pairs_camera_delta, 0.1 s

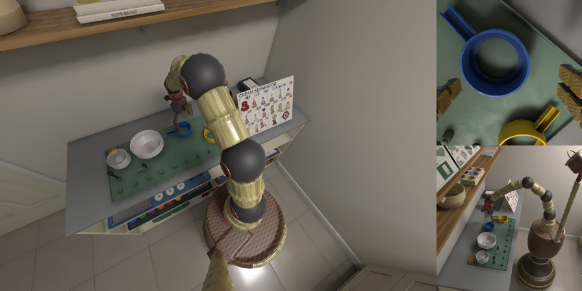R -220 -153 947, 0 53 85, 39 -78 49, 128. Base. Camera 817, 0 -53 -85

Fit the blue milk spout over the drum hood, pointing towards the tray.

position x=-15 y=+22 z=+9 rotation rx=+0.0 ry=-2.8 rz=-3.8 | base forward=+0 left=+0 turn_left=+0.0
